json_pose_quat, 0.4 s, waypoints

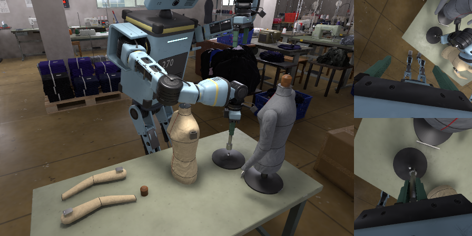R 509 -83 174, 0 -1 -100, 48 -88 1, 15. L 411 136 543, 0 0 -100, 0 -100 0, 110. Base. Camera 851 -973 733, -53 71 -47, 80 60 0
{"right": {"position": [0.509, -0.083, 0.174], "rotation": [0.003, 0.969, 0.248, -0.003], "gripper": 0.015}, "left": {"position": [0.411, 0.136, 0.543], "rotation": [0.000, 1.000, 0.001, 0.002], "gripper": 0.110}, "base": [0.000, 0.000, 0.000]}

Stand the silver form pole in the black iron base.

{"right": {"position": [0.507, -0.071, 0.156], "rotation": [0.000, 0.965, 0.262, 0.000], "gripper": 0.000}, "left": {"position": [0.411, 0.135, 0.543]}}
